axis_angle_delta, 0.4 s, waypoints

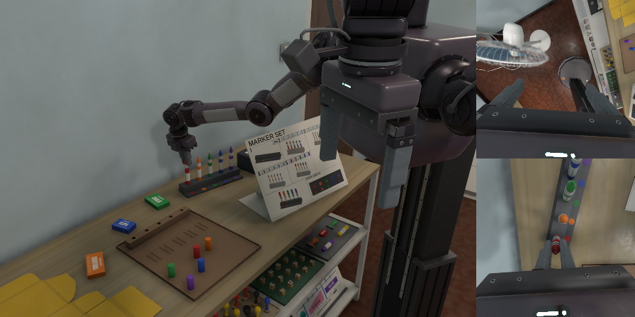R 378 -708 933, -18 -12 -98, -55 84 0, 14. L 397 344 1416, 0 0 -100, 0 -100 0, 110. Base. Camera 670 701 1647, -30 -84 -44, -94 34 -1

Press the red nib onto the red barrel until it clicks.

right position: -0.1 0.1 -1.5; rotation: -0.31 -0.75 0.59 0.1; gripper: 0.0
left position: 0.0 0.1 0.0
base: 0.0 0.0 0.0
